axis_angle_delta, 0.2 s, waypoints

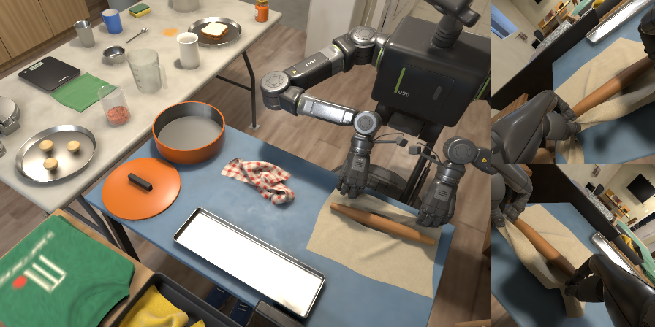R 450 -41 808, 0 0 -100, 96 26 0, 0, tips 16 39 126, 23 49 125, 8 48 126, -13 47 122, -28 49 109. L 434 153 810, 0 0 -100, -99 -13 0, 0, tips 16 -40 125, 18 -53 125, 6 -49 126, -12 -47 122, -27 -49 109. Base. Camera 1164 29 1691, -55 -35 -76, -54 84 0

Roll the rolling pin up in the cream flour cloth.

right position: 0.1 0.0 0.1; thumb: 0.3 3.8 -1.8; index: -0.4 -1.9 -0.9; middle: -0.3 -1.1 -0.6; ring: 0.0 0.0 0.0
left position: 0.1 -0.1 0.1; thumb: 0.3 -3.5 -1.7; index: 0.2 1.7 -0.7; middle: -0.1 1.0 -0.6; ring: 0.0 0.0 0.0; little: 0.0 0.0 0.0
base: 0.0 0.0 0.0
